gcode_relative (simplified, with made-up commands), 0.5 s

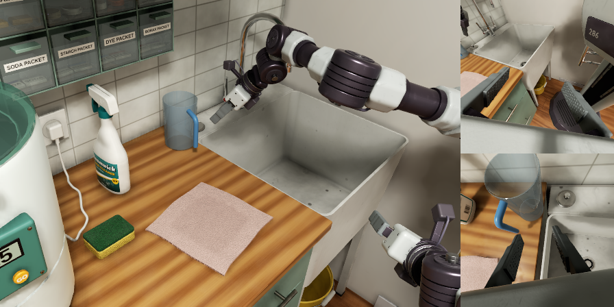R 650 -461 449, 54 -25 -80, -43 -90 -1, 55. L 330 46 502, -21 -86 -46, -85 39 -35, 104. Camera 715 572 1048, -8 -81 -58, -100 6 7

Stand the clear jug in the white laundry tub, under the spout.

T1 G91 G1 X33.9 Y40.6 Z4.2 A0.6 B1.0 C7.9 S54.9
